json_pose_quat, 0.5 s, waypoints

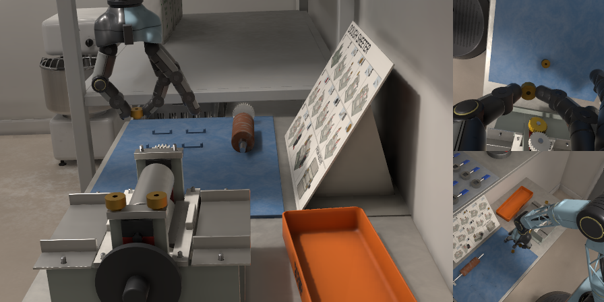R 593 -3 185, 1 1 -100, 97 25 1, 17, tips 0 -21 175, 30 94 177, 0 19 177, -30 100 174. Camera 892 -1083 503, -12 93 -35, 99 12 -4
{"arm": {"position": [0.593, -0.003, 0.185], "rotation": [0.001, 0.611, 0.792, 0.005], "gripper": 0.017, "thumb": [0.000, -0.021, 0.175], "index": [0.030, 0.094, 0.177], "middle": [0.000, 0.019, 0.177], "ring": [-0.030, 0.100, 0.174]}}

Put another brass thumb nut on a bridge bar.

{"arm": {"position": [0.604, -0.041, 0.239], "rotation": [0.003, 0.236, 0.972, 0.004], "gripper": 0.002, "thumb": [0.000, -0.004, 0.168], "index": [0.030, 0.095, 0.176], "middle": [0.000, -0.009, 0.165], "ring": [-0.030, 0.101, 0.174]}}
